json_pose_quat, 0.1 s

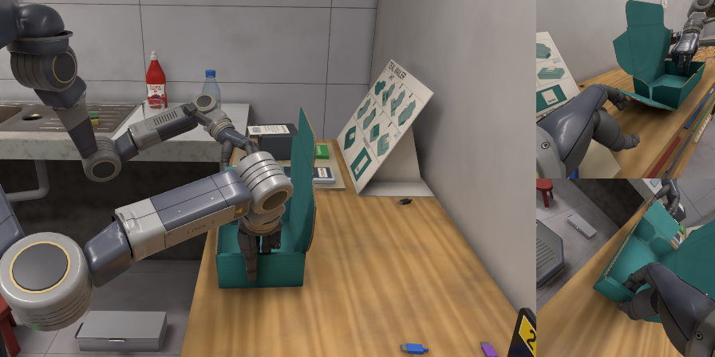R 525 -102 833, 2 -7 -100, -8 99 -7, 4, tips 15 35 124, 22 54 124, 5 54 123, -10 43 53, -22 42 52. L 487 255 855, 5 -60 -80, -85 39 -34, 56, tips 15 -11 124, 23 -82 125, 6 -83 125, -10 -40 66, -22 -39 59. Base. Camera 550 -839 1335, 0 92 -40, 100 0 1
{"right": {"position": [0.525, -0.102, 0.833], "rotation": [0.010, -0.039, 0.999, -0.036], "gripper": 0.004, "thumb": [0.015, 0.035, 0.124], "index": [0.022, 0.054, 0.124], "middle": [0.005, 0.054, 0.123], "ring": [-0.010, 0.043, 0.053], "little": [-0.022, 0.042, 0.052]}, "left": {"position": [0.487, 0.255, 0.855], "rotation": [0.138, 0.472, -0.822, 0.288], "gripper": 0.056, "thumb": [0.015, -0.011, 0.124], "index": [0.023, -0.082, 0.125], "middle": [0.006, -0.083, 0.125], "ring": [-0.010, -0.040, 0.066], "little": [-0.022, -0.039, 0.059]}, "base": [0.000, 0.000, 0.000]}

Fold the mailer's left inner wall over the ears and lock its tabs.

{"right": {"position": [0.525, -0.103, 0.825], "rotation": [0.001, -0.037, 0.999, -0.036], "gripper": 0.000, "thumb": [0.018, 0.068, 0.109], "index": [0.021, 0.042, 0.118], "middle": [0.005, 0.045, 0.118], "ring": [-0.010, 0.043, 0.056], "little": [-0.021, 0.042, 0.052]}, "left": {"position": [0.487, 0.251, 0.863], "rotation": [0.117, 0.409, -0.856, 0.293], "thumb": [0.015, -0.012, 0.124], "index": [0.024, -0.081, 0.125]}}
